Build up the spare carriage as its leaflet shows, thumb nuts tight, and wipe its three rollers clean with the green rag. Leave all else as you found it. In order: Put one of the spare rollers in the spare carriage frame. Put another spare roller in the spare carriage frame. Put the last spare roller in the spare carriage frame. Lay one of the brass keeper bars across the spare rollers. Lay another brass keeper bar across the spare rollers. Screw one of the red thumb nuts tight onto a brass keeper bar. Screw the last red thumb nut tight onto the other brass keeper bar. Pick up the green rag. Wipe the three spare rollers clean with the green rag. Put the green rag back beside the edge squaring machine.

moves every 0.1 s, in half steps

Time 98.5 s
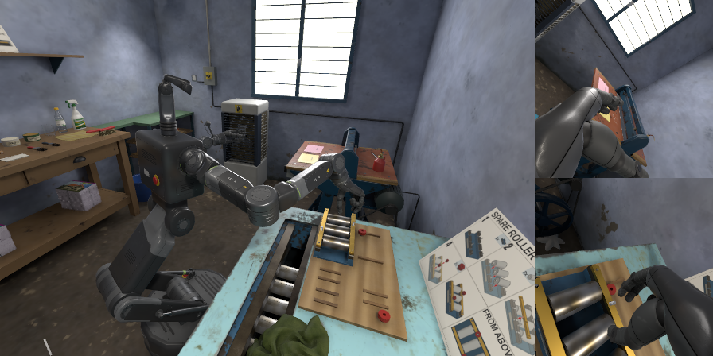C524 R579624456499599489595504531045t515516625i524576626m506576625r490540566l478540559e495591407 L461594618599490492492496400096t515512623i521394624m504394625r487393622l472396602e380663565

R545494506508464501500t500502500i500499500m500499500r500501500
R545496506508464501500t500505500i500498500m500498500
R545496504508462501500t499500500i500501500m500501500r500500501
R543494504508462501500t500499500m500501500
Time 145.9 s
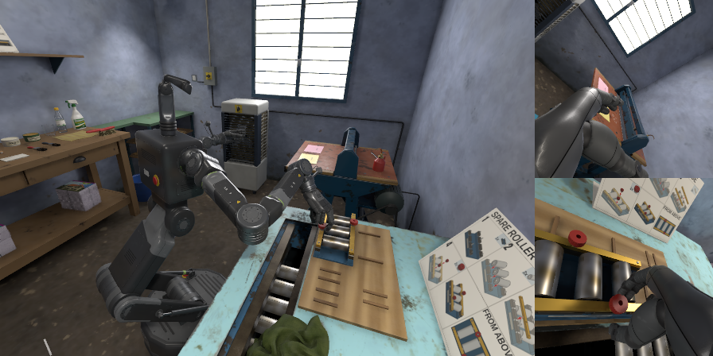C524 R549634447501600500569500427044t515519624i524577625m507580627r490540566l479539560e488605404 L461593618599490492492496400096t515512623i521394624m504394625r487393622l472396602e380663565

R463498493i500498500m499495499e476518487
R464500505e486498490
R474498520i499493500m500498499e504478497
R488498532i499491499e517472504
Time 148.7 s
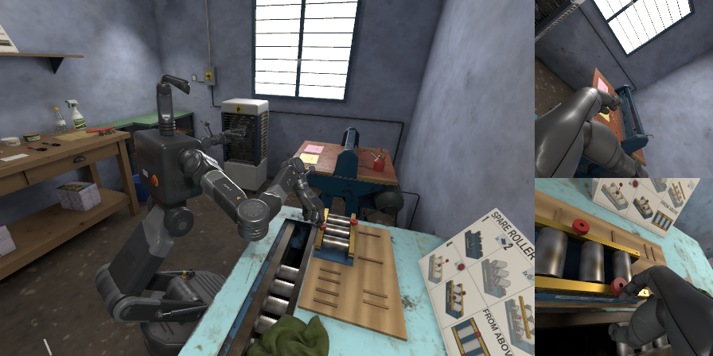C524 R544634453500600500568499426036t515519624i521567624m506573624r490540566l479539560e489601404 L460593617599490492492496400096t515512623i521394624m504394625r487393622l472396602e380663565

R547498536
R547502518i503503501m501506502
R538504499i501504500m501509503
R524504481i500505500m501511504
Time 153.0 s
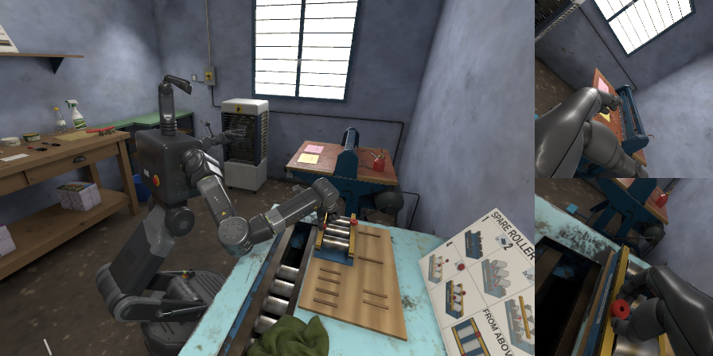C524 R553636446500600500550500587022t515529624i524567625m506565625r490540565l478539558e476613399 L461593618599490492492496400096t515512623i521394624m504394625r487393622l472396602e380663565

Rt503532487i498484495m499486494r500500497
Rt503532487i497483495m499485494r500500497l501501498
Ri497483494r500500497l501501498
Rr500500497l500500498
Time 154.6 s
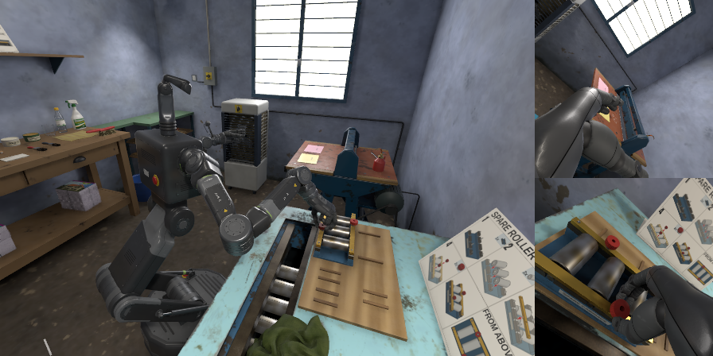C524 R553636446500600500593500464020t514530624i523566625m506564624r490542556l478542551e477612399 L461593618599490492492496400096t515512623i521394624m504394625r487393622l472396602e380663565

R502498502500606500500e579434534
R502496502498606500500
R502496500498608502500
R502496498498586500500
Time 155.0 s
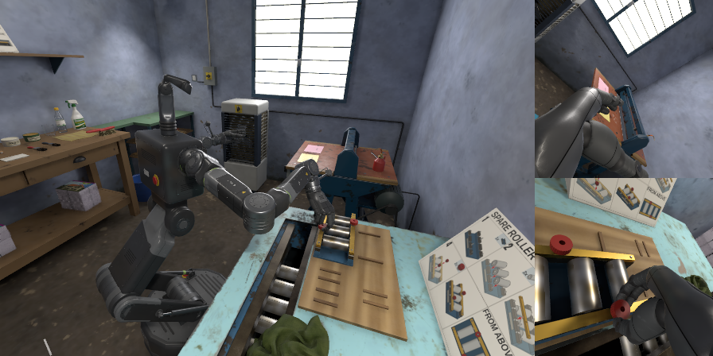C524 R553636446500600500544500410020t512530624i523565625m506564624r490542556l478542551e493597406 L461594618599490493492496400096t515512623i521394624m504394625r487393622l472396602e380663565

R502496498498544500500
hold
Rt509533486m500487495r500501499
hold
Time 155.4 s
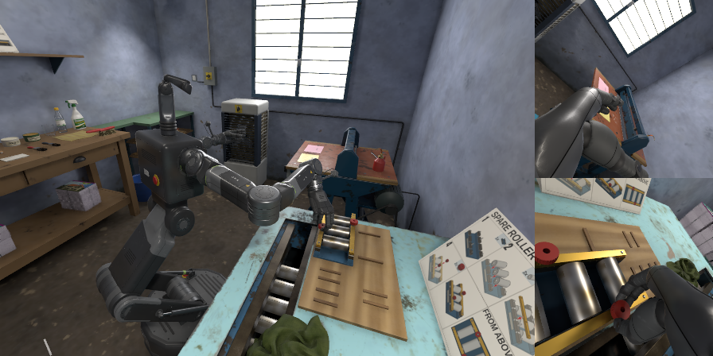C524 R553636446500600500534500406020t511530624i523565624m506564624r490543556l478542551e496592409 L461594618599490492492496400096t515512623i521394624m504394625r487393622l472396602e380663565

R498498500500500500500
hold
hold
hold
R498498502500500500500t509533485
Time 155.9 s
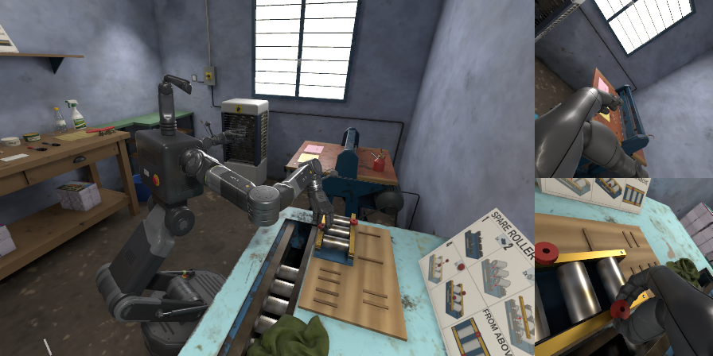C524 R553636446501600500534500406020t512530624i523565625m506564625r490543556l478542551e496592408 L461594618599490492492496400096t515512623i521394624m504394625r487393622l472396602e380663565

hold
hold
hold
Rt506524491i499488496m499490496
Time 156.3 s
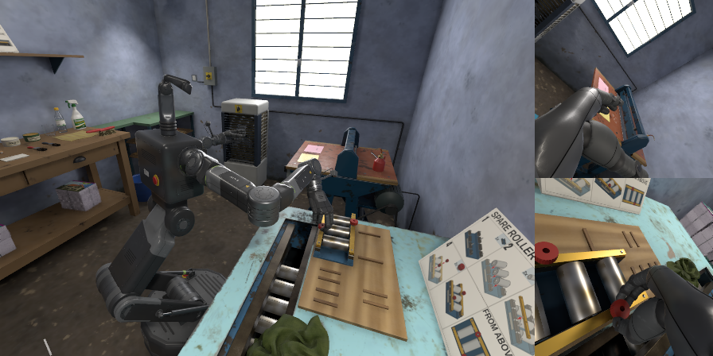C524 R553636447501600500534500406020t514530624i523566625m506564625r490543556l478542551e496592408 L461593618599490492492496400096t515512623i521394624m504394625r487393622l472396602e380663565

Rt502507498i500496499m500497499
Rt500499500i500501500m500501500
Rt500499500i499501500
Rt500499500i499502500m500502500
Rt500499500i500502500m500502500
Rt501494500i500505500m500505500r500499502l500499501
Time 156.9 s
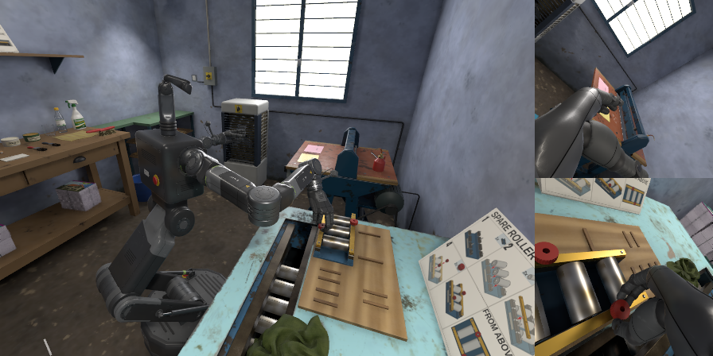C524 R553636447501600500534500406026t513527624i523569625m506567625r490543556l478542551e496592408 L461594618599490492492496400096t515512623i521394624m504394625r487393622l472396602e380663565

Rm501506500r500498504l501498503
Rt501496500i500502500m500503500r500497505l501498506
Rt501499500i500499500r500499506
hold
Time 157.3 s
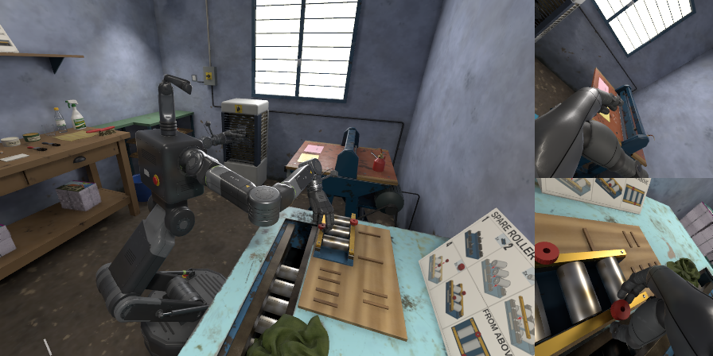C524 R553636447501600500534500406035t514522624i523572625m506571625r490540561l479539556e496592408 L461594618599490492492496400096t515512623i521394624m504394625r487393622l472396602e380663565

Rr500500504l500500502
R500498500500490502500r500500502l500500502
R502498500498454502500r500500502
R502496500500418502500
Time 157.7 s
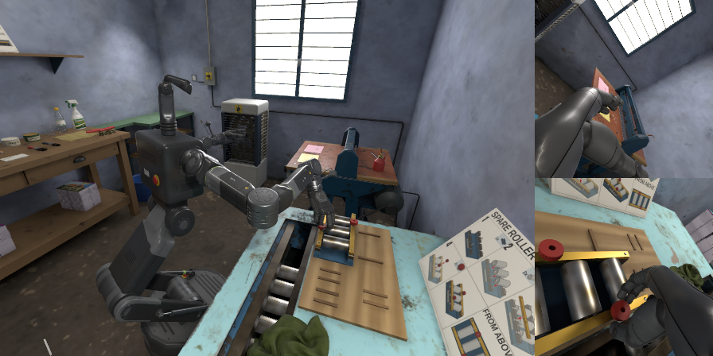C524 R553636447500600500546500411034t515522624i523571625m506571625r490540565l479539559e494595407 L461594618599490492492496400096t515512623i521394624m504394625r487393622l472396602e380663565

R498496498500400500500e426586458
R498496498500394498500
R498498500500394498500
R498498502500396500500e432550477
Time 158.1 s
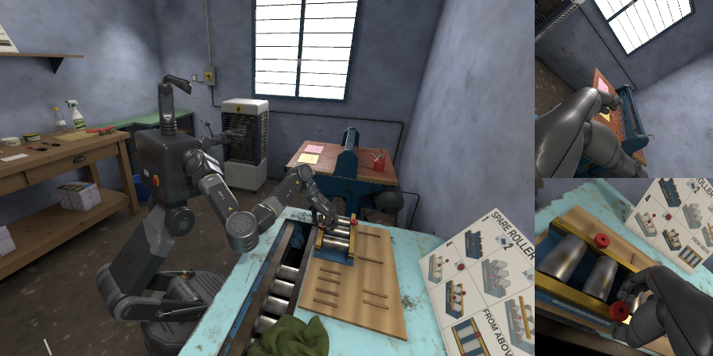C524 R553635446499600500590501457034t515522624i523571625m506571625r490541566l479539559e479612400 L461593618599490492492496400096t515512623i521394624m504394625r487393622l472396602e380663565

R498498502500394500500
R500498502500394500500
R500498502502396500500
R500498502502394500500
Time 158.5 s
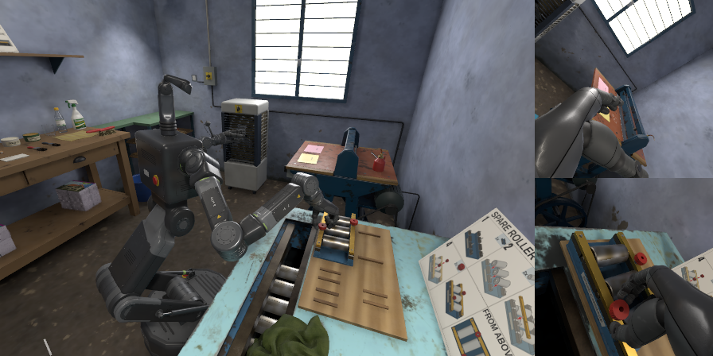C524 R553636446499600499592501539034t515522624i523571625m506571625r490541566l479539559e471617398 L461593618599490492492496400096t515512623i521394624m504394625r487393622l472396602e380663565

R500498502502394500500
R501498504502404500500
R501496504502440498500
R498496502500478498500
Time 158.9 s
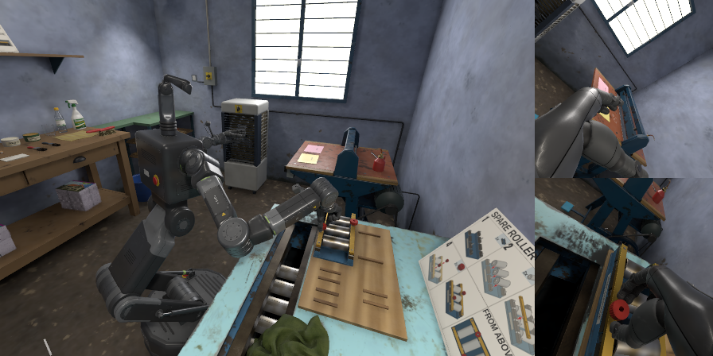C524 R553636446500600500551500586034t515522624i523571625m506571625r490541566l479539559e476614399 L461593618599490492492496400096t515512623i521394624m504394625r487393622l472396602e380663565

hold
R498498502t500503500i500498500m500497500
Rt500508500i500493500m500492500
Rt500508501i501492501
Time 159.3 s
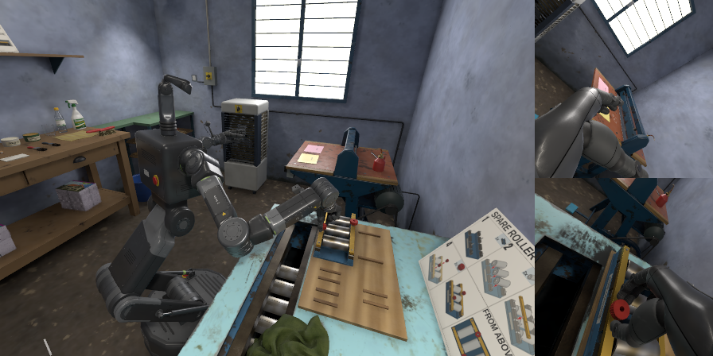C524 R553636446500600500550500587028t515525624i523569625m506568625r490541566l479539559e476614399 L461593618599490492492496400096t515512623i521394624m504394625r487393622l472396602e380663565

Rt501508499i500497500m500497499r500500499
Rt502519493i499492497m500493496r500500497l500500498
Rt504531487i498486495m500487494
Rt504531487i498485495r500500497l501500497
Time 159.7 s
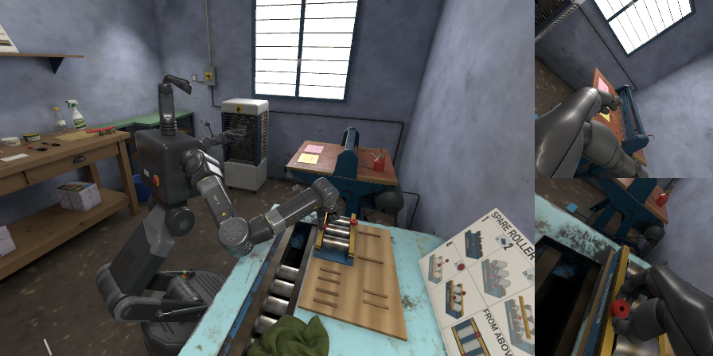C524 R553636446500600500550500587020t515530623i524566625m506564624r490541563l478539558e476614399 L461593618599490492492496400096t515512623i521394624m504394625r487393622l472396602e380663565

Rt504531487i497482494m499485494r500500497
Ri497482494l501501498
Rr500500497l500501498
Rl500500498
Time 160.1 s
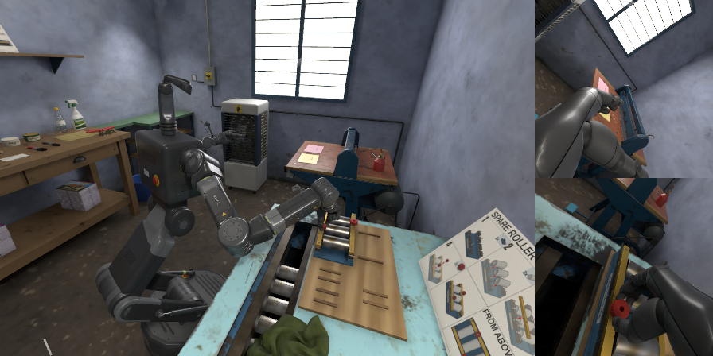C524 R553636446500600500550500587019t514530624i523566625m505563624r490541560l479540554e476614399 L461593618599490492492496400096t515512623i521394624m504394625r487393622l472396602e380663565

R500496502500508500500t505532486r500501497l500500498
R500498502500546500500e479506491
R498498502498584500500r500501498l500501498
R498498502498604500500t504532486m500487495
